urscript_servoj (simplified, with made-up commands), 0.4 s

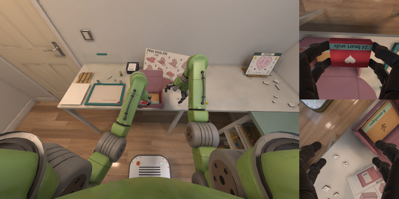R joints 2 -14 95 40 86 -163 31, 505 -163 200, 4 20 -98, 69 71 17, 98, tips 19 -58 147, 18 56 147, -18 55 147, -18 -56 147. L joints -22 -21 81 60 53 -144 -13, 484 55 141, 17 1 -99, 0 100 1, 69, tips 18 45 147, 18 -40 146, -18 -40 146, -18 44 147. Torso joints 733. Base. Head 0 56. Camera 106 0 728, 56 0 -83, 0 -100 0
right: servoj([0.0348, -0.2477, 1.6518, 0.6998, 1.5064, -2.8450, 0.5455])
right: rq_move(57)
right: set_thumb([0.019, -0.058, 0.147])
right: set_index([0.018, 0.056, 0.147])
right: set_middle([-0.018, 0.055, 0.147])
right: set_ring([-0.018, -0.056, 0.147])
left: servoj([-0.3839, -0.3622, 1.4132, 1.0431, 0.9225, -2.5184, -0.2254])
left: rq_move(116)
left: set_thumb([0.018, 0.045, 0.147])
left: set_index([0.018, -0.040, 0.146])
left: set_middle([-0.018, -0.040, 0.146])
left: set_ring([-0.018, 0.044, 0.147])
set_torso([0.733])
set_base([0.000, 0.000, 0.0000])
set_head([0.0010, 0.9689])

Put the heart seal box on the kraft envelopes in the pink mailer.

right: servoj([0.1848, 0.4084, 1.1862, 0.3119, 1.5812, -2.5367, 0.7636])
right: rq_move(114)
right: set_thumb([0.019, -0.047, 0.147])
right: set_index([0.018, 0.037, 0.147])
right: set_middle([-0.018, 0.035, 0.147])
right: set_ring([-0.018, -0.037, 0.147])
left: servoj([-0.4159, 0.1247, 1.0955, 0.7366, 0.8558, -2.3801, -0.2759])
left: rq_move(146)
left: set_thumb([0.018, 0.035, 0.146])
left: set_index([0.018, -0.021, 0.143])
left: set_middle([-0.018, -0.022, 0.143])
left: set_ring([-0.018, 0.020, 0.143])
set_torso([0.731])
